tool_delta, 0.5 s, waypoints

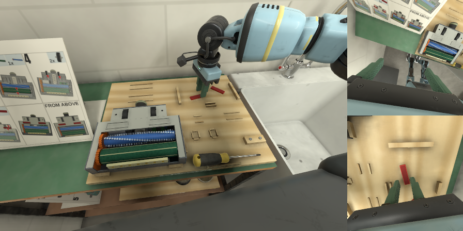R 108 361 405, 0 100 0, -32 0 95, 29. L -320 101 94, 0 100 0, 98 0 21, 110. Base. Head -12 52. Camera 412, 0 79 62, 100 0 0

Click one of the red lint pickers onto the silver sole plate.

R501503515500501500500 L501500500 B499500500
